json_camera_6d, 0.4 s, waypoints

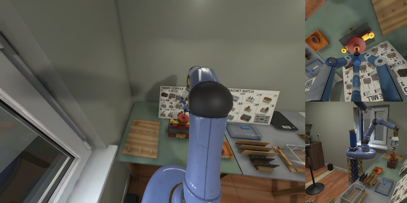R 226 44 699, 2 75 66, -40 -60 69, 14, tips 0 -12 146, 13 8 146, -15 9 146. Base. Head 0 42. Camera 783, 0 -74 -67
{"arm": {"position": [0.226, 0.044, 0.699], "rotation": [-0.915, 0.284, -0.288, -0.404, -0.599, 0.692], "gripper": 0.014, "thumb": [0.000, -0.012, 0.146], "index": [0.013, 0.008, 0.146], "middle": [-0.015, 0.009, 0.146]}, "base": [0.000, 0.000, 0.000], "head": [0.000, 0.731]}

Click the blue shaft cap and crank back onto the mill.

{"arm": {"position": [0.225, 0.047, 0.695], "rotation": [-0.914, 0.293, -0.279, -0.404, -0.622, 0.671], "gripper": 0.014, "thumb": [-0.002, 0.009, 0.133], "index": [-0.015, -0.007, 0.125], "middle": [0.018, -0.007, 0.122]}, "base": [0.000, 0.000, 0.000], "head": [-0.010, 0.713]}
